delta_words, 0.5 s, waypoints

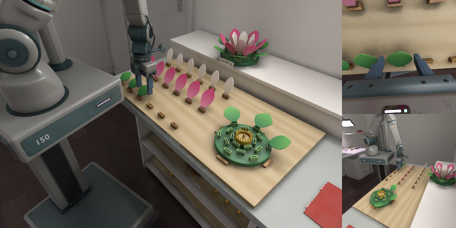R -117 491 771, -4 100 -3, 64 0 -77, 65. Base. Camera 549, -1 63 77, 100 2 0

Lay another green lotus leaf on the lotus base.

R down 5 tipaway 0 close 4 B500500500
